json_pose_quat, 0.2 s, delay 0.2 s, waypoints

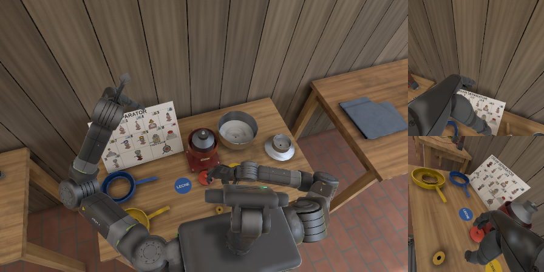R 314 -54 905, -9 10 -99, 72 69 0, 60, tips 15 9 124, 24 84 126, 7 84 126, -10 40 66, -21 39 59. L 520 231 1336, 41 -49 -77, -76 -64 0, 96, tips 15 12 123, 21 -106 124, 4 -106 125, -13 -107 122, -28 -104 102. Base. Camera -122 126 2040, 52 -13 -84, -23 -97 1
{"right": {"position": [0.314, -0.054, 0.905], "rotation": [0.063, -0.393, -0.917, -0.029], "gripper": 0.060, "thumb": [0.015, 0.009, 0.124], "index": [0.024, 0.084, 0.126], "middle": [0.007, 0.084, 0.126], "ring": [-0.010, 0.040, 0.066], "little": [-0.021, 0.039, 0.059]}, "left": {"position": [0.520, 0.231, 1.336], "rotation": [0.143, 0.853, -0.397, 0.309], "gripper": 0.096, "thumb": [0.015, 0.012, 0.123], "index": [0.021, -0.106, 0.124], "middle": [0.004, -0.106, 0.125], "ring": [-0.013, -0.107, 0.122], "little": [-0.028, -0.104, 0.102]}, "base": [0.000, 0.000, 0.000]}

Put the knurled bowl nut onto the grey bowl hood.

{"right": {"position": [0.268, -0.055, 0.851], "rotation": [0.019, -0.268, -0.963, -0.004], "thumb": [0.016, 0.008, 0.124], "ring": [-0.010, 0.040, 0.065], "little": [-0.022, 0.039, 0.058]}, "left": {"position": [0.520, 0.232, 1.336], "rotation": [0.145, 0.849, -0.400, 0.314]}, "base": [0.000, 0.001, 0.000]}
